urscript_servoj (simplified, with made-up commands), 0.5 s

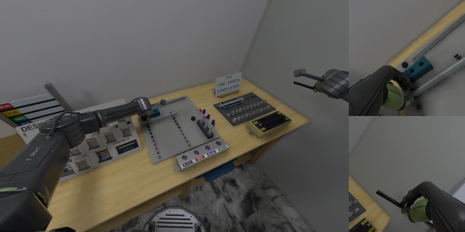R joints 89 76 -87 90 23 -63 77, 572 -605 341, 37 -39 -84, 57 -62 54, 0, tips 15 41 124, 24 54 126, 6 54 125, -10 43 56, -22 42 51. L joints 70 26 -91 70 38 -66 83, 631 183 67, -1 0 -100, -91 -42 1, 11, tips 15 -33 125, 23 -60 125, 6 -60 125, -10 -40 66, -22 -39 59. Torso joints 465. Base. Head 1 47. Camera 104 0 653, 68 2 -73, 2 -100 0
right: servoj([1.5488, 1.3248, -1.5177, 1.5643, 0.4074, -1.1066, 1.3518])
right: rq_move(255)
right: set_thumb([0.015, 0.041, 0.124])
right: set_index([0.024, 0.054, 0.126])
right: set_middle([0.006, 0.054, 0.125])
right: set_ring([-0.010, 0.043, 0.056])
right: set_little([-0.022, 0.042, 0.051])
left: servoj([1.2258, 0.4581, -1.5809, 1.2173, 0.6710, -1.1571, 1.4448])
left: rq_move(224)
left: set_thumb([0.015, -0.033, 0.125])
left: set_index([0.023, -0.060, 0.125])
left: set_middle([0.006, -0.060, 0.125])
left: set_ring([-0.010, -0.040, 0.066])
left: set_little([-0.022, -0.039, 0.059])
set_torso([0.465])
set_base([0.000, 0.000, 0.0000])
set_head([0.0241, 0.8161])

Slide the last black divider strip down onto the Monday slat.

right: servoj([1.5491, 1.3241, -1.5174, 1.5626, 0.4078, -1.1059, 1.3506])
right: rq_move(254)
right: set_thumb([0.024, 0.091, 0.087])
right: set_index([0.016, 0.026, 0.110])
right: set_middle([0.004, 0.029, 0.107])
right: set_ring([-0.011, 0.043, 0.056])
right: set_little([-0.022, 0.042, 0.050])
left: servoj([1.1783, 0.4312, -1.5814, 1.1489, 0.6431, -1.0985, 1.4504])
left: rq_move(225)
left: set_thumb([0.015, -0.034, 0.124])
left: set_middle([0.006, -0.059, 0.125])
left: set_ring([-0.010, -0.040, 0.065])
set_base([0.000, 0.000, -0.0003])
set_head([0.0264, 0.8153])
